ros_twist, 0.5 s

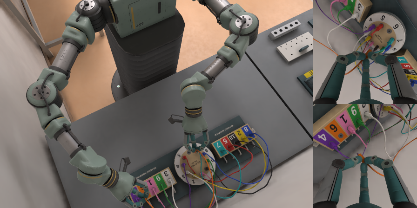R 724 -352 993, 63 39 -67, 58 34 74, 7, tips 0 -16 146, 9 2 143, -8 2 144. L 666 -97 995, 69 -25 -68, -64 23 -73, 7, tips 0 17 147, 9 -1 143, -8 -1 143. Base. Camera 716 -299 1868, -30 17 -94, 48 88 0

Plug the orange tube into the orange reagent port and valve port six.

right_twist: {linear: {x: -0.016, y: 0.000, z: -0.077}, angular: {x: 0.00, y: 0.00, z: 0.00}}
right_gripper: {position: 0.000}
right_thumb: {thumb_x: 0.000, thumb_y: 0.000, thumb_z: 0.000}
right_index: {index_x: 0.000, index_y: 0.000, index_z: 0.000}
right_middle: {middle_x: 0.000, middle_y: 0.000, middle_z: 0.000}
left_twist: {linear: {x: -0.016, y: -0.003, z: -0.078}, angular: {x: 0.00, y: 0.00, z: 0.00}}
left_gripper: {position: 0.000}
left_thumb: {thumb_x: 0.000, thumb_y: 0.000, thumb_z: 0.000}
left_index: {index_x: 0.000, index_y: 0.000, index_z: 0.000}
left_middle: {middle_x: 0.000, middle_y: 0.000, middle_z: 0.000}
cmd_vel: {linear: {x: 0.000, y: 0.000}, angular: {z: 0.000}}
